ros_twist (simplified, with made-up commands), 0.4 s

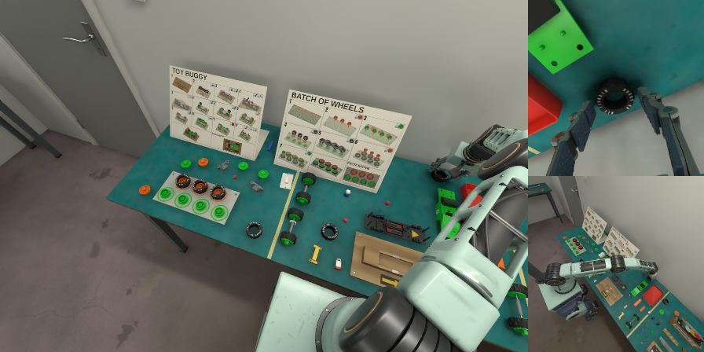R 727 -320 37, 33 -9 -94, 25 97 0, 66. Base. Camera -13 160 767, 53 20 -82, 35 -94 0

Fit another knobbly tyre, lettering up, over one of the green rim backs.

twist: {linear: {x: 0.000, y: 0.001, z: -0.011}, angular: {x: 0.00, y: 0.00, z: 0.00}}
gripper: {position: 0.066}
cmd_vel: {linear: {x: 0.000, y: 0.000}, angular: {z: 0.000}}
